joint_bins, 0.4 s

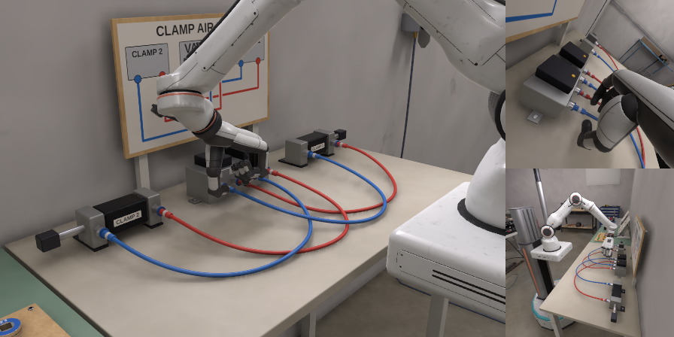R joints -25 41 93 -64 86 114, 608 88 46, 1 -9 -100, -6 -99 9, 23, tips 24 35 155, 24 98 156, 9 61 105, -14 58 92, -30 56 83. Torso joints 522. Base. Camera -125 802 473, 65 -68 -34, -72 -69 -1

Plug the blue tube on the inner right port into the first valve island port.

122 82 168 127 115 150 42 128 128 128 128 128 128 128 128 128 128 128 129 128 127 129 128 128 128 128
